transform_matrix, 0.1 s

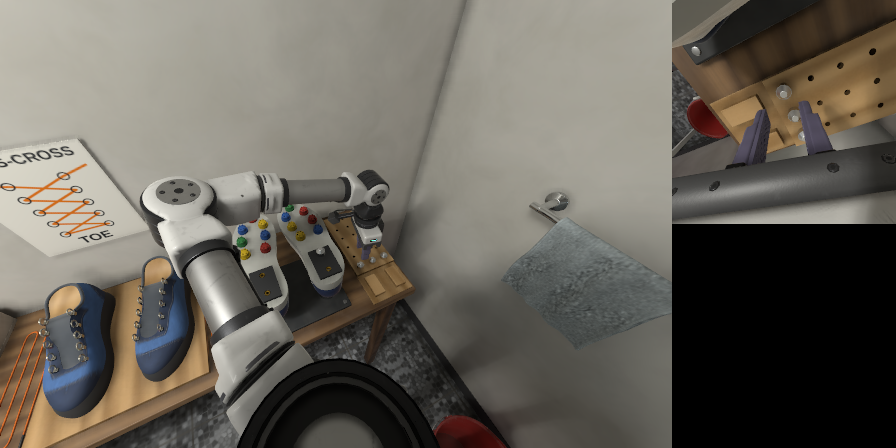R 686 -67 84, -1 0 -100, 96 26 -1, 33. Base. Camera 251 2 640, 70 1 -72, 2 -100 0
matrix: -0.263 0.965 -0.007 0.686 0.965 0.263 0.003 -0.067 0.004 -0.006 -1.000 0.084; gripper: 0.033
base: 0.000 0.000 0.000

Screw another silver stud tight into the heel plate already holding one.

matrix: -0.435 0.901 0.002 0.686 0.901 0.435 0.002 -0.066 0.001 0.002 -1.000 0.048
